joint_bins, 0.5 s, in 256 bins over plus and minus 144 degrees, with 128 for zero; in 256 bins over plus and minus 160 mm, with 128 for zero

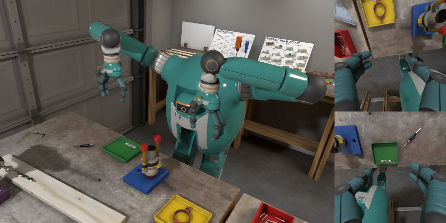R joints 123 80 -85 114 119 -93 151, 383 -222 271, 0 0 -100, -1 -100 0, 79, tips 0 -49 145, 12 48 146, -12 48 147. L joints 110 74 -69 114 -65 99 -36, 387 199 265, 0 0 -100, -22 -97 0, 79, tips 0 49 145, 12 -48 146, -12 -48 146. Torso joints 472. Base. Camera 1101 511 721, -75 -48 -45, -56 83 4

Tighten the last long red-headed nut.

128 128 128 128 128 128 128 162 128 128 128 128 128 128 128 128 128 130 131 126 128 129 127 135 161 128 128 128 128 128 128 128 128 128 128 128 128 128
